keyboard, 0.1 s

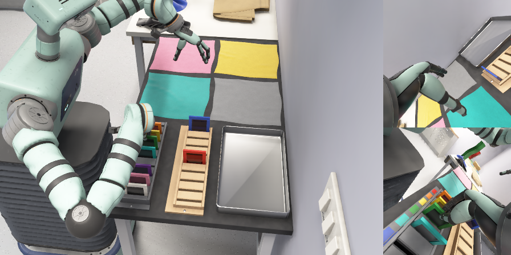R -146 887 876, 1 100 3, 7 -3 100, 0, tips 13 33 104, 18 46 105, 4 45 105. L -5 740 1079, 0 100 0, -99 0 11, 81, tips 13 10 103, 18 -89 104, 3 -90 105. Base. Camera 973, 0 70 72, 100 0 0

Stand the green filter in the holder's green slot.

R> f2
